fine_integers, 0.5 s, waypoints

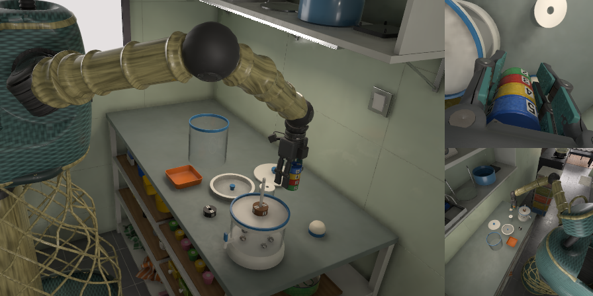R 775 -364 203, -1 -1 -100, 92 40 -1, 45. Base. Camera 162 -1319 884, 32 82 -47, 94 -33 7
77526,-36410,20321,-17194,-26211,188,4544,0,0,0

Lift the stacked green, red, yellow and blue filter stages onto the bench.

82622,-34048,9182,-17250,-26291,70,3573,1,0,0
